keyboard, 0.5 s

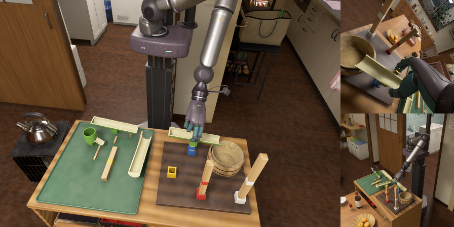R 127 690 597, -14 99 0, -6 -1 -100, 58, tips 15 10 124, 24 83 125, 6 83 125, -10 40 66, -21 40 59. Base. Camera 853, 3 70 71, 100 -4 0

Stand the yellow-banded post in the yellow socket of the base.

> a102 r16 s14 q24 j1 little 0 -1 1
